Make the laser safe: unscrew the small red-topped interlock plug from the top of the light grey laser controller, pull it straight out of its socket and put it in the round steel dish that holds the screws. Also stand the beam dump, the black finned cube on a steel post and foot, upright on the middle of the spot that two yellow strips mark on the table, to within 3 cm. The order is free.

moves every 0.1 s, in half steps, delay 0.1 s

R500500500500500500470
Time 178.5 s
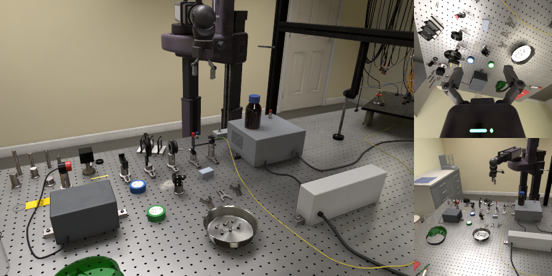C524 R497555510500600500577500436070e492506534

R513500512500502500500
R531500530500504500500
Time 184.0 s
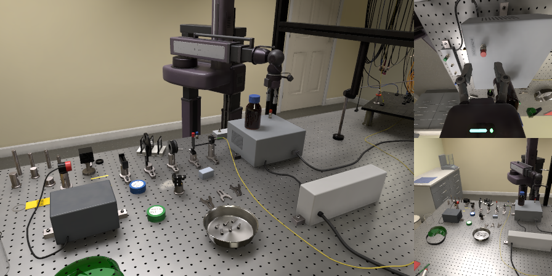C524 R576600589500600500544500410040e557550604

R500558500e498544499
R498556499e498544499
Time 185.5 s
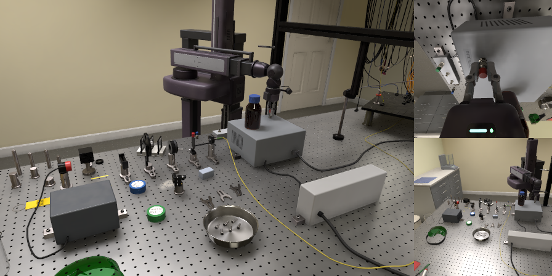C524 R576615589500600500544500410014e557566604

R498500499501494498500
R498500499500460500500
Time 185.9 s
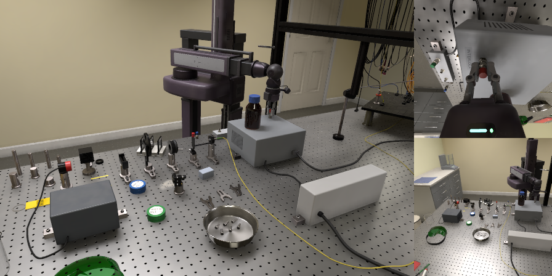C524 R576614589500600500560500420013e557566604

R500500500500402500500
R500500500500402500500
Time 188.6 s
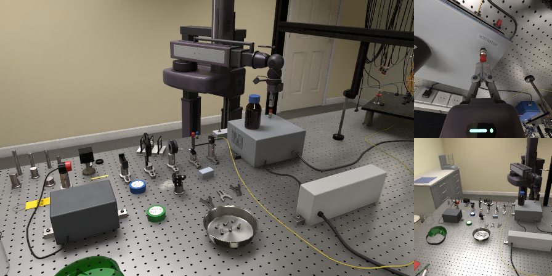C524 R576604589500600500557499582000e557555604

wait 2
R500498500500516500536
R500498500500534500500
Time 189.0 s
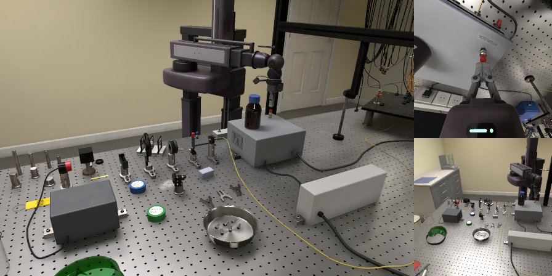C524 R576604589500600500558499581000e557555604

R500500500500560500500
R498500499500584500500
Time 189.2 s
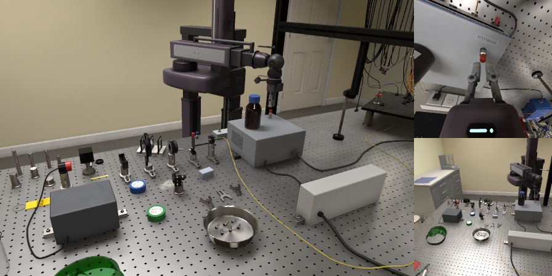C524 R576604589500600500570499571014e557555604

R498500499500594500500
R500498500500594500500
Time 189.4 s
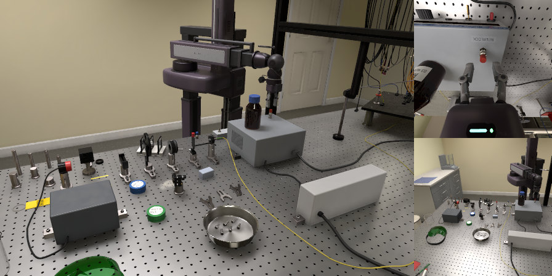C524 R576604589500600500590500543036e557555604

R500498500500592500500
R500500500500586500500
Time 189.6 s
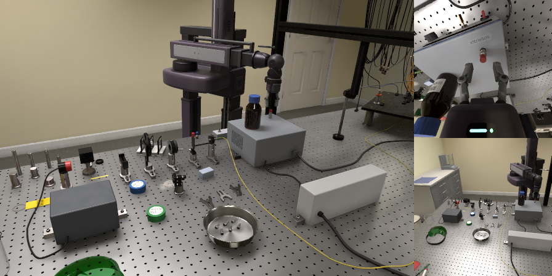C524 R576604589500600500600500510036e557555604

R498500499500566500500
R501500498500534500500
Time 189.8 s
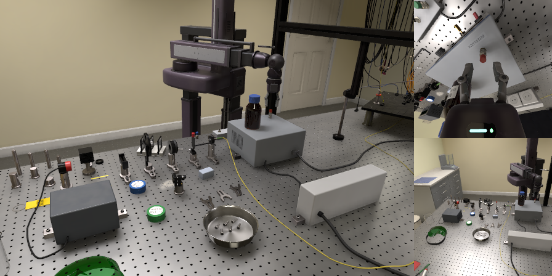C524 R576604589500600500598500480036e557555604

hold
R500500500
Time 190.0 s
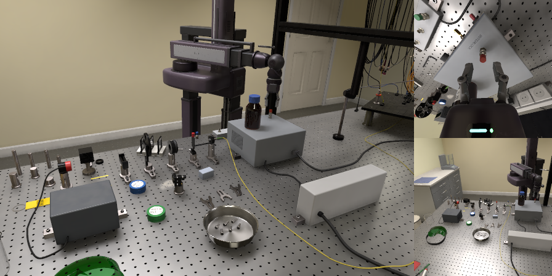C524 R576604589500600500596500471036e557555604

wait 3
R500508500e500510500
R500524500e500526500
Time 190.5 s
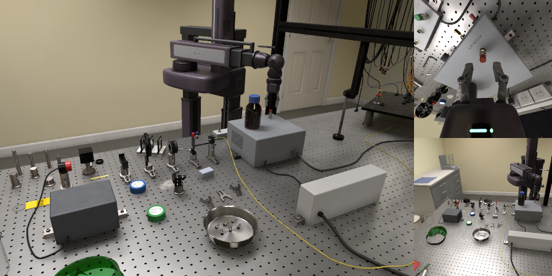C524 R576604589500600500596500471036e557555604

R500540500e500538500
R500548500e500544500
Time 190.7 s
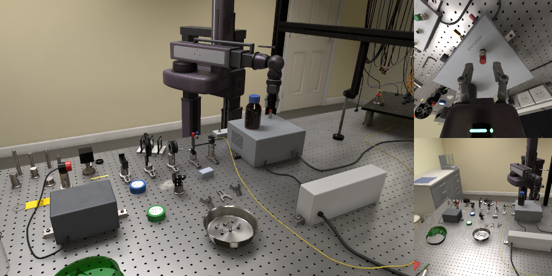C524 R576606589500600500596500471036e557557604

R498544499e500546500
R498532499e500532500
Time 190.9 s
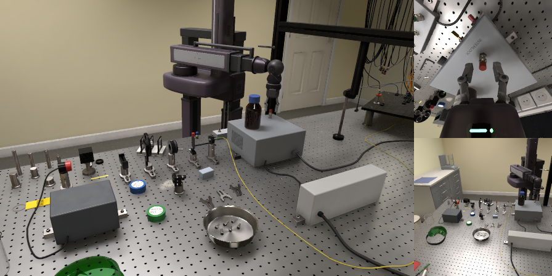C524 R576611589500600500596500471036e557562604

hold
hold
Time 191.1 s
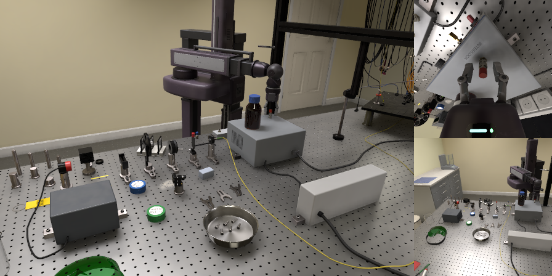C524 R576615589500600500596500471036e557566604

R500498500500500500464
hold
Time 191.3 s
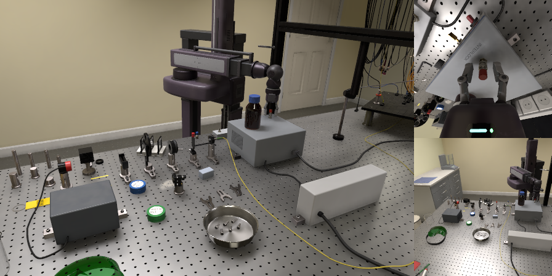C524 R576615589500600500596500471036e557566604

hold
hold
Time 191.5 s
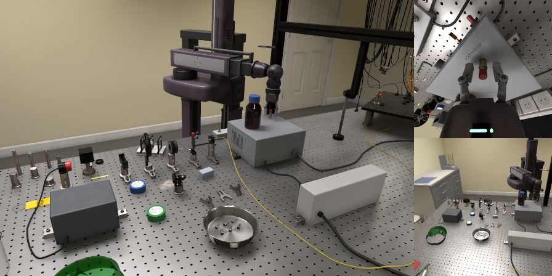C524 R576615589500600500596500471031e557566604

hold
hold
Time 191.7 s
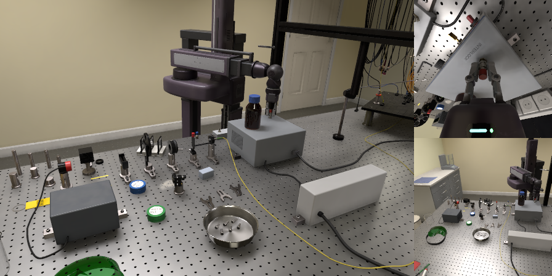C524 R576615589500600500596500471014e557566604

hold
R500500500500474500500
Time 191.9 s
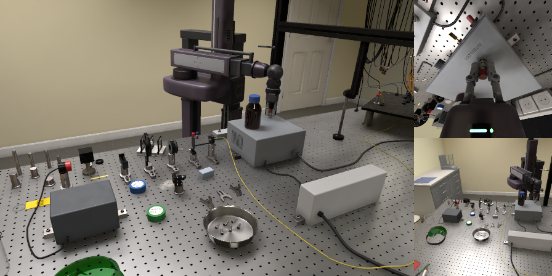C524 R576615589500600500596500471013e557566604

R500500500500436500500
R500500500500412500500
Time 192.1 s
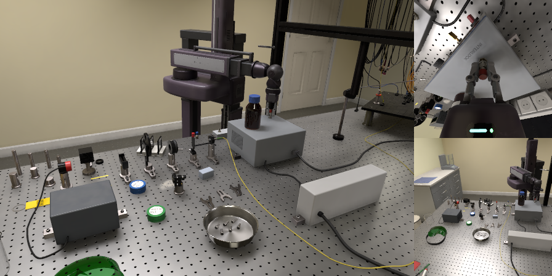C524 R576615589500600500598500478014e557566604

R500500500500402500500
R500500500500400500500
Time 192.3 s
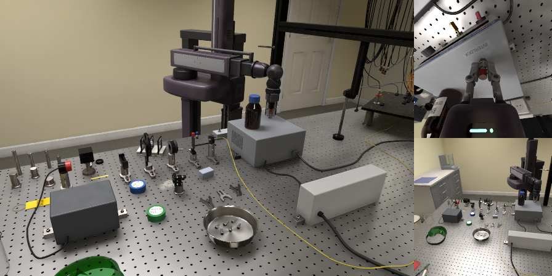C524 R576615589500600500600500510014e557566604

R500500500500402500500
R498500499500404500500
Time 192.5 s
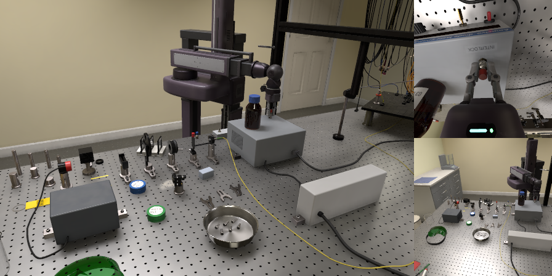C524 R576615589500600500589500545014e557566604

R498500499499430502500
R498500499499470502500
